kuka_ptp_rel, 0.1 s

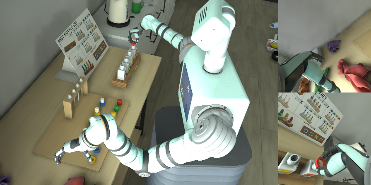R joints -14 55 43 70 72 -72 18, 243 -773 953, 0 1 -100, 73 -69 -1, 25, tips 13 20 104, 20 58 106, 5 57 105. L joints 38 -10 16 125 61 -164 61, 455 213 1104, 0 0 -100, -100 0 0, 81, tips 13 10 103, 18 -89 104, 3 -89 105. Torso joints 346. Base. Camera 318 801 1926, -7 -75 -66, -100 2 7

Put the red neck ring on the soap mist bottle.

R: PTP_REL {A1 0.13, A2 0.02, A3 -0.01, A4 -0.31, A5 -0.18, A6 0.16, A7 0.00}
R: GRIP(10.3)
